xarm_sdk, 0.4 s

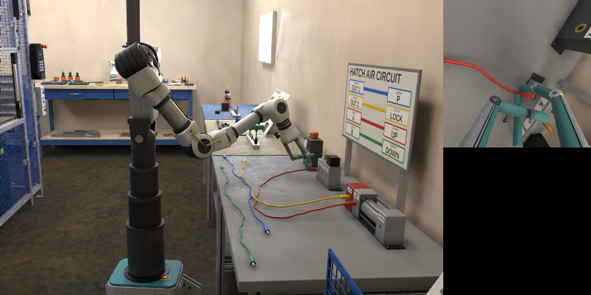R 679 61 51, 48 6 -88, 87 11 48, 35, tips 0 53 154, 8 5 200, -8 6 200. Base. Camera 402 -1666 545, -5 97 -23, 100 5 1
arm.set_servo_cartesian([678.8, 60.6, 51.5, 151.3, 0.0, 97.0])
arm.set_gripper_position(172)
arm.move_thumb(0.0, 53.1, 153.8)
arm.move_index(7.5, 5.4, 200.4)
arm.move_middle(-7.9, 5.9, 200.3)
base.move(0.0, 0.0, 0.0)

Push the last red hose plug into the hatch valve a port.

arm.set_servo_cartesian([693.0, 62.3, 52.3, 146.0, -0.1, 97.0])
arm.set_gripper_position(242)
arm.move_thumb(0.0, 52.8, 154.6)
arm.move_index(-21.2, 3.3, 189.2)
arm.move_middle(20.0, 1.6, 189.0)
